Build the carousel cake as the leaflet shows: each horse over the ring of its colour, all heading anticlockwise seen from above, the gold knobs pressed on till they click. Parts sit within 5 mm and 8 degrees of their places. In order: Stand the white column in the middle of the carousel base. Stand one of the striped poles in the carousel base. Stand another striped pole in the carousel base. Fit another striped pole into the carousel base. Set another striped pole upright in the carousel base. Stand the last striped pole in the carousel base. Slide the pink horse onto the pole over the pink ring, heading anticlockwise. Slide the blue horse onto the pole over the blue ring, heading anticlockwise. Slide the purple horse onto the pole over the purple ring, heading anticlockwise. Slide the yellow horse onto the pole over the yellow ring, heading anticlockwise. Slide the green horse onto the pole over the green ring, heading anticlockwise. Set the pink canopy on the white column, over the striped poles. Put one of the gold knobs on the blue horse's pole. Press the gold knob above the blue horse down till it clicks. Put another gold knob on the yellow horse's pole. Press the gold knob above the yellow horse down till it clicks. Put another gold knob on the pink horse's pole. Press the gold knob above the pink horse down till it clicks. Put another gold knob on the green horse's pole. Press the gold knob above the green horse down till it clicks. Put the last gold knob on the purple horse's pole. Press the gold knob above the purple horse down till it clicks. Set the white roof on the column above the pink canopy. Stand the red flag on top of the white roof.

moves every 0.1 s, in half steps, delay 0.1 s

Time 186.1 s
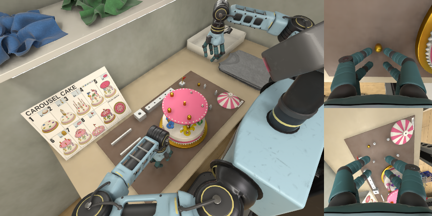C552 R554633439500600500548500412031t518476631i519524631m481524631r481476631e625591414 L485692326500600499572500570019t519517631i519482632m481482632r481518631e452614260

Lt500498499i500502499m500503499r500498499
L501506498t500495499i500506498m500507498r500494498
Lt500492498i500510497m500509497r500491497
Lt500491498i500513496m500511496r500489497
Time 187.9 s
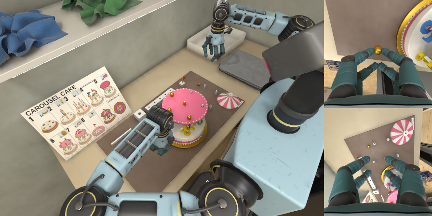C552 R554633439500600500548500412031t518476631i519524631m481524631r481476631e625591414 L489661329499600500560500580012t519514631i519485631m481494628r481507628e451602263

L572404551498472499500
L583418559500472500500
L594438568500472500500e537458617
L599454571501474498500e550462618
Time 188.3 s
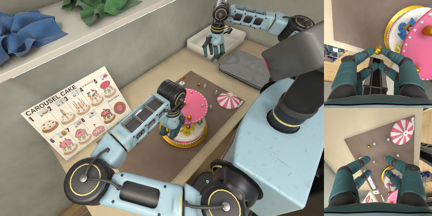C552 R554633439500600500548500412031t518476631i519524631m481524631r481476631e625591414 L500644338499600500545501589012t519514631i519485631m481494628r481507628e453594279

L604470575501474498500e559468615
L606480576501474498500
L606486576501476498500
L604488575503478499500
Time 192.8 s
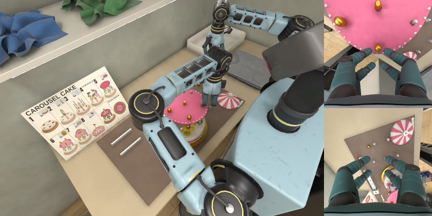C552 R554633440500600500548500412031t518476631i519524631m481524631r481476631e625591414 L539641370500600500517500599023t519520631i519480631m481485630r481516629e482587318

hold
L500498496t500495500i500505500m500503501r500498501
L501496498
Lt500495500i500505500r500496500
Lt500495500i500505500m500505500r500496500
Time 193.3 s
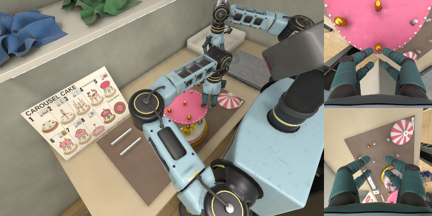C552 R554633439500600500548500412031t518476631i519524631m481524631r481476631e625591414 L539640370500600500517500599016t519516631i519483631m481485631r481516631e482587318

Lt500495500i500505500m500505500r500496500
Lt500495500i500505500m500505500r500496500
Lt500495500i500505500m500505500r500496500
Lt500495500i500505500m500505500r500496500
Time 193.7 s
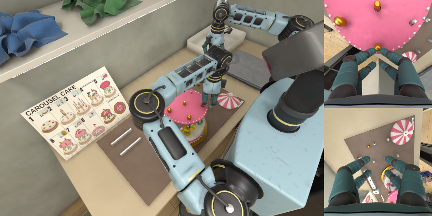C552 R555633440500600500548500412031t518476631i519524631m481524631r481476631e625591414 L539640370500600500517500599006t519511631i519488631m481489631r481513631e482587318

Lt500495500i500505500m500505500r500496500
Li500505500m500504500r500496500
Lr500496501
Lr500496501
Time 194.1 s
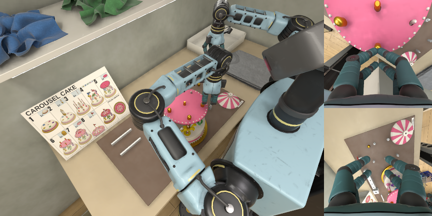C552 R554633440500600500548500412031t518476631i519524631m481524631r481476631e625591414 L539640370500600500517500599000t519506632i519492632m481494631r481508631e482587318

Lt500495498i500507497m500506497r500495498
Lm500507497
hold
Li500507497
L499500497r500495498
L499504497
L499506497
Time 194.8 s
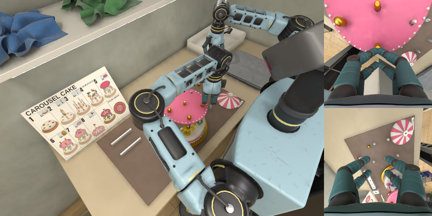C552 R555633440500600500548500412031t518476631i519524631m481524631r481476631e625591414 L539640370500600500517500599000t519505631i519493632m481495631r481508631e482587318

L500508496t500496498i500506497
L500510496r500495498
L500516496t500487493i500520489m500519489r500481490
L499520497t500477485i500534476m500533476r500467477
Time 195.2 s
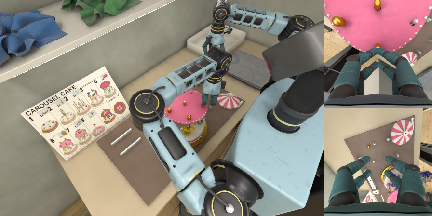C552 R555633439500600500548500412031t518476631i519524631m481524631r481476631e625591414 L539641370500600500517500599000t519505631i519494631m481495631r481508631e482588318

L501524498t500472481i500539469m500538469r500462470
L500528500t500476485i500534475m500533475r500467476
Lt500479489i500530481m500528481r500472482
L497530501t500483491i500525486m500522486r500477486
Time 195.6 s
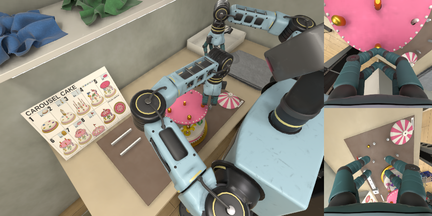C552 R555633439500600500548500412031t518476631i519524631m481524631r481476631e625591414 L539642370499600501517499599000t519505630i519494631m481497630r481506631e482588319

L496530500t500487494i500519491m500517491r500483491
L497530498t500491497i500513495m500511495r500489495
L496524495t500493498i500509497m500508497r500493497
L496518495
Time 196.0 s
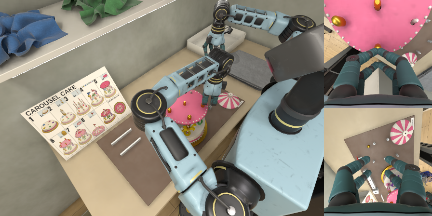C552 R555633439500600500548500412031t518476631i519524631m481524631r481476631e625591414 L539642370498600501517499599000t519505631i519494630m481496631r481507631e483588319

L496512495
L498506496
L499498494
L500490496
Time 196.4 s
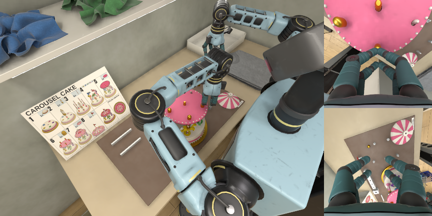C552 R554633440500600500548500412031t518476631i519524631m481524631r481476631e625591414 L539642370499600500517500599000t519505631i519493631m481496631r481508631e482588319

L500488496i500512495m500510495r500490495
L500490496t500492496i500513494m500511494r500489494
Li500514494m500512494r500488494
Lt500491496i500515493m500513493r500487494
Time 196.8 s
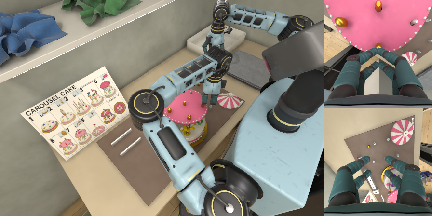C552 R554633440500600500548500412031t518476631i519524631m481524631r481476631e625591414 L539640370500600500517500599000t519504631i519493631m481496631r481508631e482587318

Lt500490495i500517492m500514492r500485493
Lt500489495i500518491m500515492r500484492
R499500497t500495500i500505500m500505500r500495500 L499498497m500516492
R493512503500504500500t500491500i500510500m500509500r500491500 L499482494t500495497i500511494m500509495r500490495
R485530509500508500500i500509500m500509500 L495464492t500509499i500495498m500492499r500505499
R473558520500516500500 L478450479t500519500i500483500m500480500r500516500
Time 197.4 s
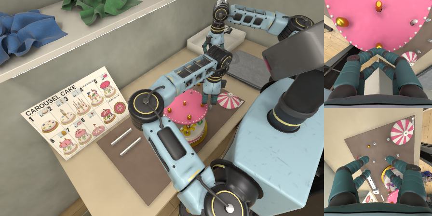C552 R554633440500600500547500412039t518472631i519527631m481527631r481473631e625591414 L539639369500600500517500599000t519504631i519494631m481497631r481508631e481587318

R462584530500524500500 L455450459t500519500i500481500m500479500r500517500
R457606534500534500500 L426464433m500484501r500514501
R457622534502542501500 L405482415
R463630528503546502500 L391496403i500497500
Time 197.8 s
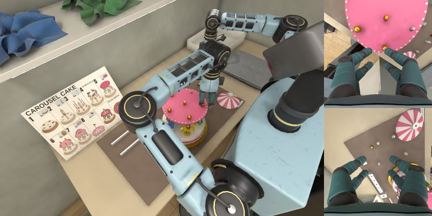C552 R548647445501600499535499406049t518467631i519533631m481533631r481467631e619592417 L532631364500600501517499599029t519523631i519478631m481478631r481522631e475584312

R471634522503548502500 L387502398m500499500r500501500
R480630516503542502500 L388504397t500499500i500501500m500501500r500499500
R489620510502534501500 L390506398m500501500r500499500
R492594505501522503500 L390506398
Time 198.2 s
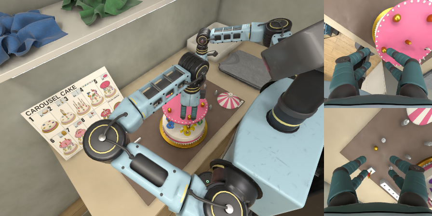C552 R542670450501600499508499400050t518467631i519533631m481533631r481467631e610596419 L513631347501600501517499599034t519525631i519475631m481475631r481525631e459586292

R497568501 L387506398
R498540499 L385504397
R501522498 L388506397
R502510497 L394504403
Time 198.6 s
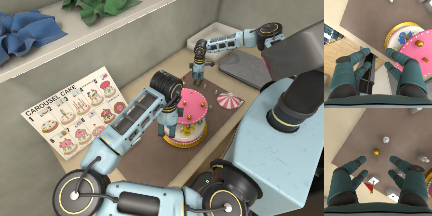C552 R541684451500600499499499400050t518467631i519533631m481533631r481467631e606600420 L493632330501600501517499599032t519524631i519476631m481476631r481524631e452591266

L401506410
L422504428
L442502446
L464502467
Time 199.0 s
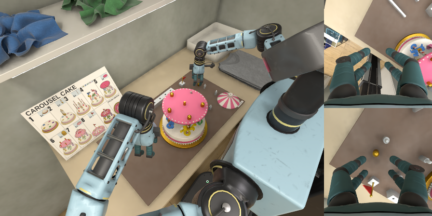C552 R541685450499600499499499400050t518467631i519533631m481533631r481467631e606601420 L476633314501600501517499599032t519524631i519476631m481476631r481524631e455595242

L480500480
L492500490
hold
hold
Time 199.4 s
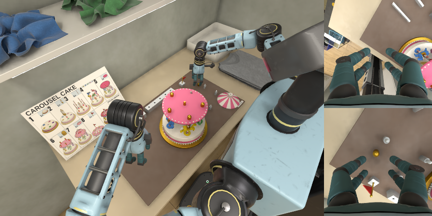C552 R541685451499600499499499400050t518467631i519533631m481533631r481467631e606601420 L471633310500600500517500599032t519524631i519476631m481476631r481524631e457596237

hold
hold
L501500498
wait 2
R501510498t500511500i500489500m500489500r500511500 L503500499
R502522501501500498500t500512500i500488500m500488500r500512500
R501536503t500512500i500488500m500488500r500512500e480504501
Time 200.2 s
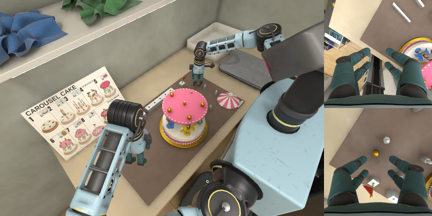C552 R541687451500600500499500400036t518475631i519526631m481527631r481474631e605601420 L471633310500600500517500599032t519524631i519476631m481476631r481524631e456596237

R502540504t500512500i500488500m500488500r500512500
R501534503t500501500i500498500m500498500r500502500
R502526501t500505499i500493498m500493498r500508498
Rt500504500i500495500m500495500r500505500
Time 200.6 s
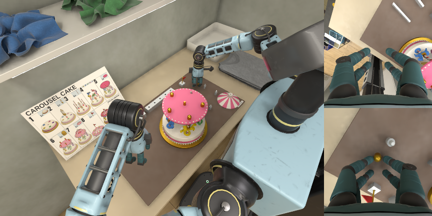C552 R541693452500600500499500400020t518482631i519518631m481518631r481482631e602602421 L471633310500600500517500599032t519524631i519476631m481476631r481524631e456596237

Ri500496500m500496500
Rt500499501i500502501m500497501
Rt500502499i500497499m500499499r500502499
Rt500505498i500491497m500494498r500506497
